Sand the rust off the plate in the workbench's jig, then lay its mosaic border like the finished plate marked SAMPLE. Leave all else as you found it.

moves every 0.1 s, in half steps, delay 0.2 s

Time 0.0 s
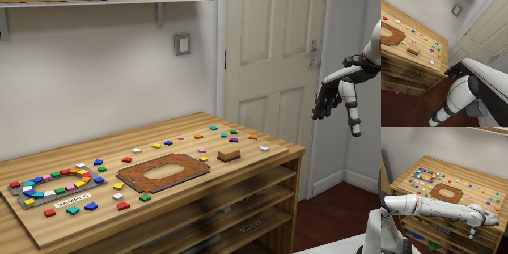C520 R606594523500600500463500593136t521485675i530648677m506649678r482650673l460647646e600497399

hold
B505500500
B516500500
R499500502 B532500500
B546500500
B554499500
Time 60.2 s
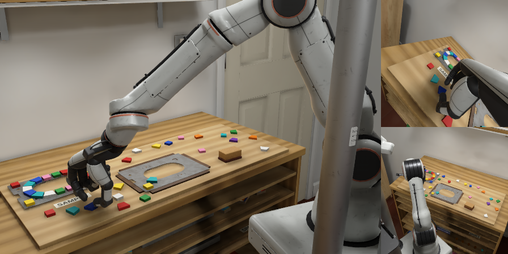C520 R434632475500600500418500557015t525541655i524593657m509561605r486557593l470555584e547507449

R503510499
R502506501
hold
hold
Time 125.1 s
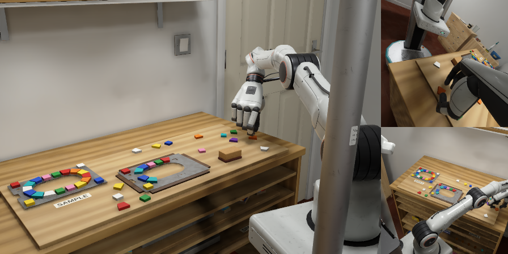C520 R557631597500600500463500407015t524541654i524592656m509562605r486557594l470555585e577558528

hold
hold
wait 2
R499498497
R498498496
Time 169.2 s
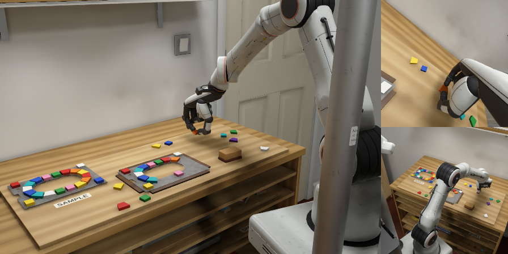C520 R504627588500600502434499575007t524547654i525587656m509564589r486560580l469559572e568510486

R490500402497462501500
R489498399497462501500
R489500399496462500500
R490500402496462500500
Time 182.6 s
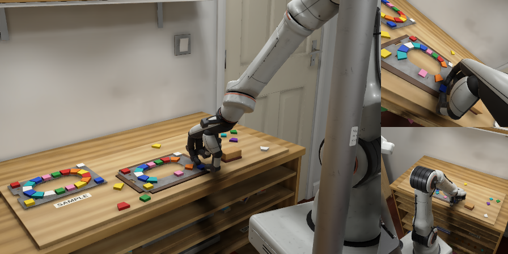C520 R508635531500600500441500580015t525541654i524592656m509562604r486557593l469556584e580498452

R502490501
R503480502
R514466508500504500500
R529462517498512499500i500499499
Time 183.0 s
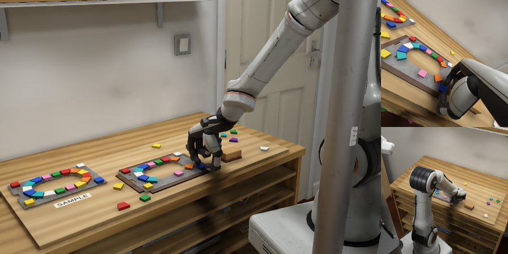C520 R509634531500600501441499581015t525541654i524593657m509562605r486557593l470556584e581498452

R553472536498524499500
R578488553500534500500
R588496560500540500500
R591498562501546498500
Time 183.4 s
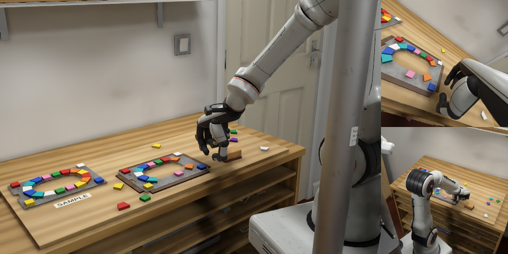C520 R517627537500600500452500588015t525541654i524592656m509562605r486557593l470556584e585497447

R591498562501548498500
R590496560501546498500
R590496560502546497500
R589498561502546497500
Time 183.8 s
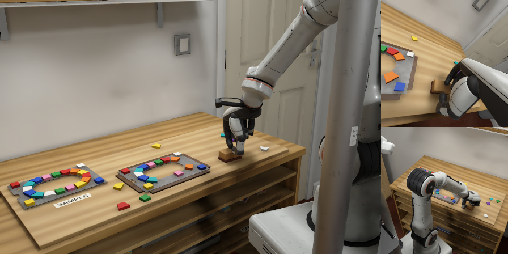C520 R534628548499600500479500598015t525541654i524592656m509562605r486557593l470556584e585497448

R589498561502544497500
R587502558502542497500
R568512546502532497500
R546520532502522497500
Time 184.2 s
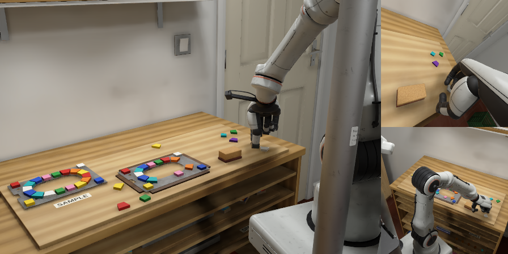C520 R555628563499600500516501599015t525541654i524592656m509562605r486557593l470556584e584498454

R525520517502512497500
R510516506
hold
R501502498
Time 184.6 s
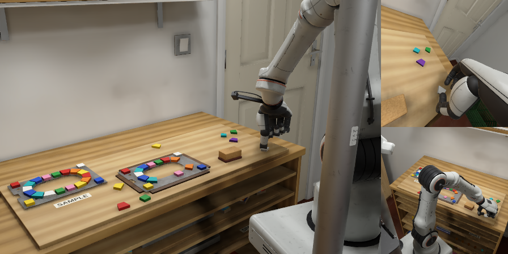C520 R564632569499600500530500595015t525541654i524592656m509562605r486557593l470556584e582499461

hold
hold
hold
R500508500500502500500
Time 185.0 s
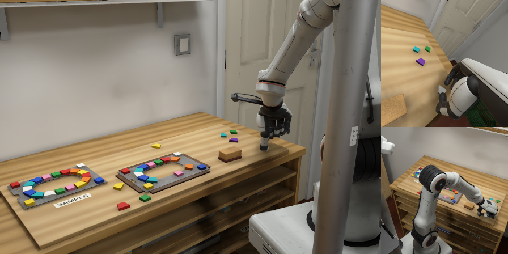C520 R564632569500600500530500595015t525541654i524592656m509562605r486557593l470556584e582499462

R500516500
R501518498
R501514498
R501510498
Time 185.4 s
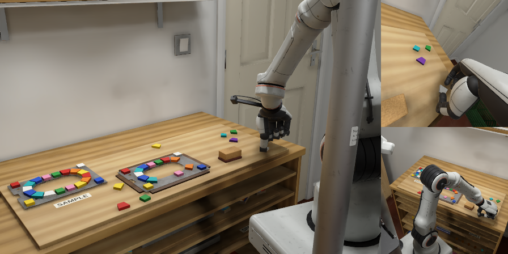C520 R564635569500600500531500595015t525541654i524592656m509562605r486557593l470556584e581499464

R501506498
hold
Ri500501501
Ri500501502
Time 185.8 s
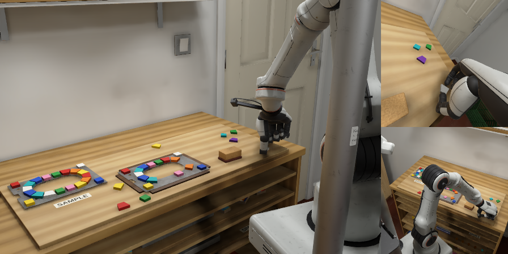C520 R564636569500600501531499595015t525541654i525592655m509562605r486557593l470556584e581500465

Rt500502501i500499502
Rt500508500i501493501
Rt500501500i500500501
R499506497498500499500t500502499i500497499m500500498r500500499l500500499
Rt500504498i500495498m500499495r500500496l500500496
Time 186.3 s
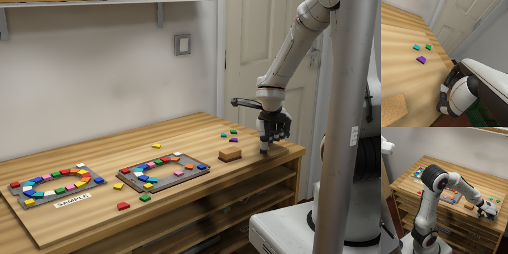C520 R564636569500600501531499595009t525545655i525590656m509562605r486557593l470556584e581500465

Rt501507498i501493498r500500496l501500496
Rm500500495r500500496l501501496
Rm500500495r500500496l501501496
Rt500505498m500500496r500501496
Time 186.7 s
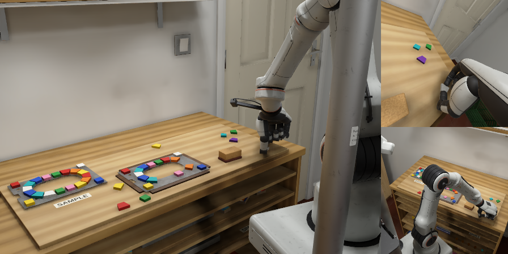C520 R564637569500600501531499595006t525547653i525588655m509561601r486557590l470556581e581500466

Ri501494499m500500496r500501496l500501497
Rm500500496r500501496l500501497
Rm500500496r500501496l500501497
Rt501505498m500501496l500501497
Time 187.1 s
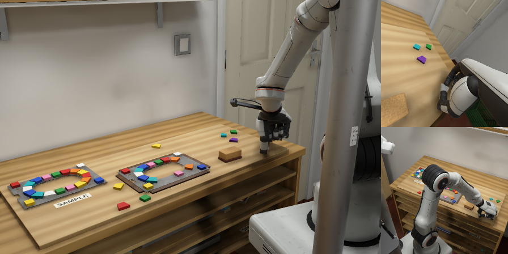C520 R564636569500600501531499595006t525547653i525588655m509561595r486557584l470557576e581500466

R501502498t501506498i501494498r499502498l500501498
R499494497
R500482496m500502499r499502498l500501499
R494460494500504500500
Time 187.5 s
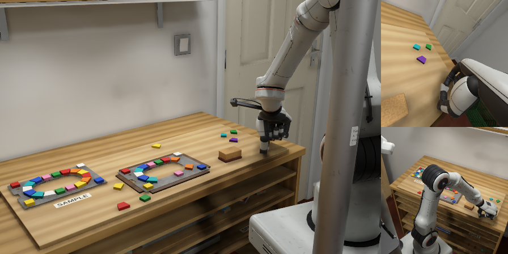C520 R564636569500600500531499595006t525547654i525587655m509562590r486559581l469559573e581500466

R484446488500510500500
R455450469500530500500
R429466452500550500500
R419484444498558499500
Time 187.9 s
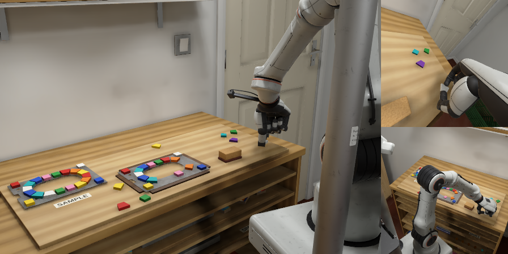C520 R561628567500600501537499593007t525547654i525587655m509564589r485560579l469560572e582499460

R418496443498562499500
R424502449497562501500
R424502449497562501500
R427500451496560502500
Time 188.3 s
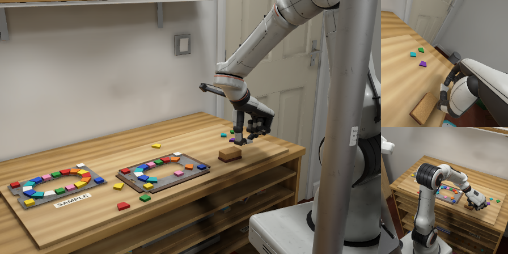C520 R544625555500600502573498568007t525547654i525587655m509564589r485560579l469560572e575499461

R429500452496560502500
R430500453496562502500
R430502453496562502500
R432502454496562502500
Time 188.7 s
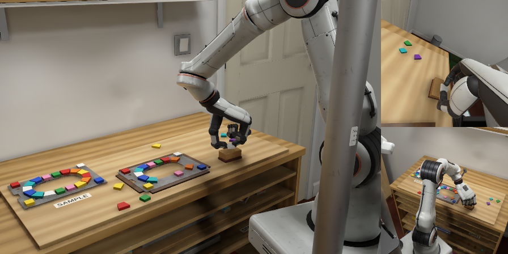C520 R528625545500600502596499528007t525547654i525587655m509564589r485560579l469560572e563504468

R433500452496562502500
R433500452497562501500
R432500454499562502500
R430500453498562503500
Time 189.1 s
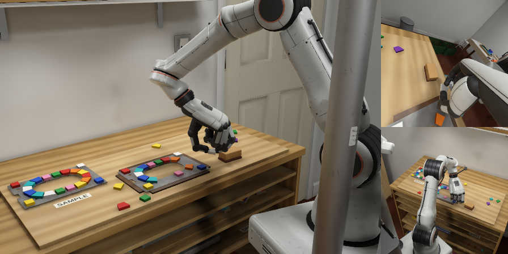C520 R513625535500600502598500483007t525547654i525587655m509564589r485560579l469560572e551511475

R431500451498560503500
R428500449498562503500
R425500447498562503500
R421502445498562503500
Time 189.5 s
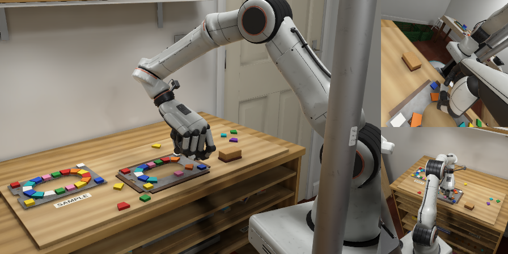C520 R500625526501600502584500445007t525547654i525587655m509564589r485560579l469560572e542518480

R421506445499558506500
R436516456499548506500
R459526471500532504500
R480526486500516504500
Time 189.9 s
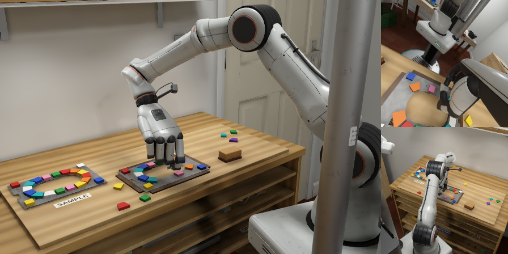C520 R481626513501600501548501412007t525547654i525587655m509564589r485560579l469560572e537523482

R494518494
R501508498
R503502499
R503500499499500502500
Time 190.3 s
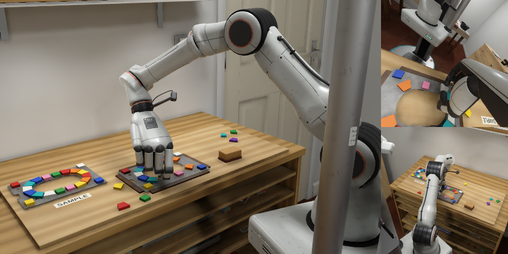C520 R476631510500600501538501408007t525547654i525587655m509564589r485560579l469560572e535525482

R503498499
hold
hold
hold
R503502499
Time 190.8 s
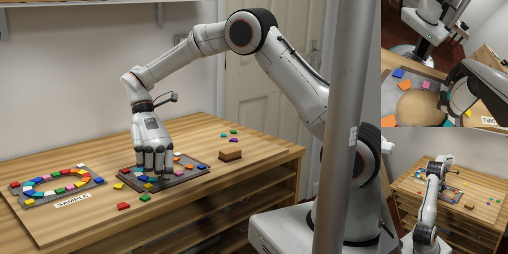C520 R476632510499600501538501408007t525547654i525587655m509564589r485560579l469560572e535525482

R504508498
R504512498
R503512499
R503510499499500502500
R503506499t501505498i501495498r500501500
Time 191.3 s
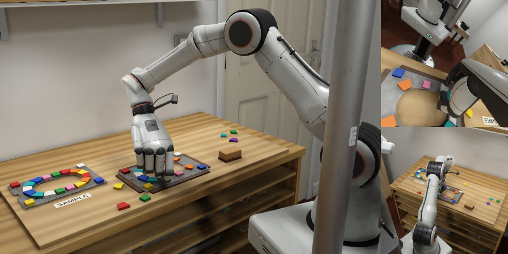C520 R476633510499600501538501408007t525547654i525587655m509564589r485560579l469560572e535525483

Rt500502500i500498500
Rt500499500i500501500r500499500
Rr500499500
Rt500498500i500502500
Rt500497500i500503500
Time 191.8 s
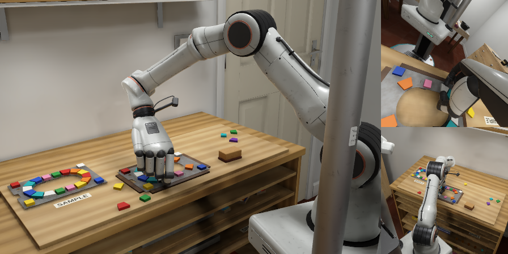C520 R477635510499600500538501408009t525546654i525588656m509564589r486560580l469560572e535526483

Rt500497500i499503500
Ri499503500
hold
Ri500502500
hold
Rl499500500
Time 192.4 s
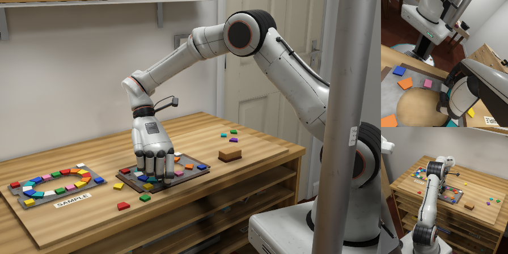C520 R477635510499600500538501408014t525543654i525592655m509564589r486560580l469560572e535526483

Ri500500501
hold
Ri500499501
R501498498i500499500
R501492498l501500500
R502482497
R499466490500496500500t500499500m500498506r500500504l501500502
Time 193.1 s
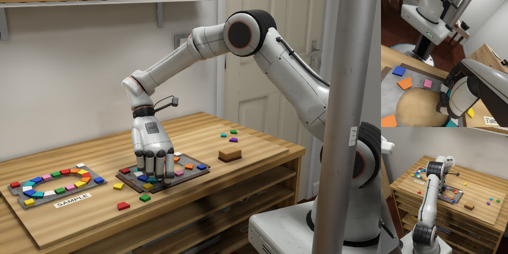C520 R476635510499600500538501408014t525542654i525592656m509564589r486560580l467560572e535526483

R494460475500488500500m500499508r500499505l502497505
R482470448500476500500m500500508r500496506l502497508
R474484422501464498500i500501501m499500508r500498508l501499504
R471498411501458498500m499499507l500500502
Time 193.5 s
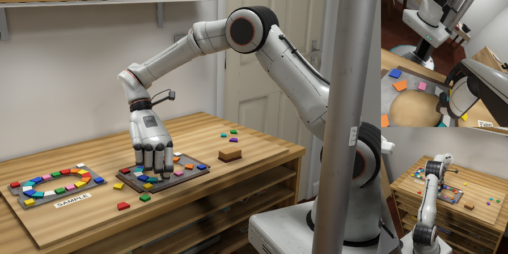C520 R476629507499600500542501409014t525542654i525592656m509563595r486559583l469559574e535524481

R471504411500458500500t500499500m500499505r500501505l500500502
R479514430500468500500r500500503
R487520455500478500500m500500502r500500503l500500502
R494520478l500500502
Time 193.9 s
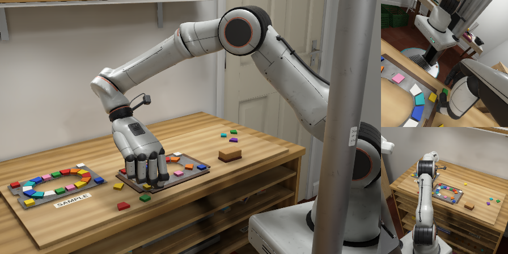C520 R468628488499600500569501427015t525541654i525593657m509562604r486557592l469557580e530523471

R498514492l501500502
R501508498500500500500
R503502499l501499501
Rl500499501
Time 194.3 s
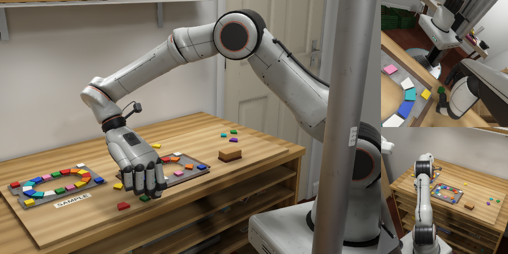C520 R467633483499600501573501432015t525541654i525593657m509562605r486557594l469557583e527525467

Rl500499501
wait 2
R504506500
R504514500
R504516500
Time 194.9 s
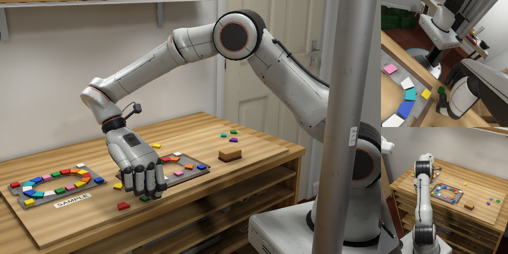C520 R467633483499600501574501432015t525541654i525593657m509562605r486557594l469555584e527525467

R503512499
R503510499499500502500
R501506498
hold
